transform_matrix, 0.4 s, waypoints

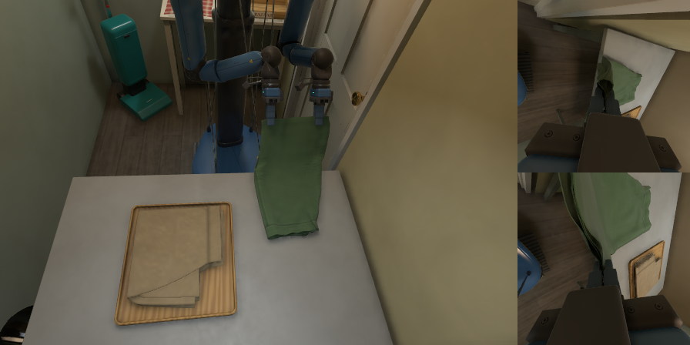R 391 -10 166, 59 -13 -79, 78 -17 61, 7. L 435 170 165, 59 -13 -79, 77 -17 61, 7. Base. Camera 1063 -387 937, -50 27 -82, 34 93 10
right matrix: 0.216 0.775 0.594 0.391 0.976 -0.174 -0.128 -0.010 0.004 0.607 -0.795 0.166; gripper: 0.007
left matrix: 0.219 0.774 0.594 0.435 0.976 -0.175 -0.132 0.170 0.001 0.608 -0.794 0.165; gripper: 0.007
base: 0.000 0.000 0.000

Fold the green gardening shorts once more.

right matrix: 0.216 0.780 0.587 0.389 0.976 -0.172 -0.131 -0.009 -0.001 0.601 -0.799 0.169; gripper: 0.008
left matrix: 0.219 0.780 0.586 0.435 0.976 -0.173 -0.134 0.171 -0.003 0.601 -0.799 0.169; gripper: 0.008
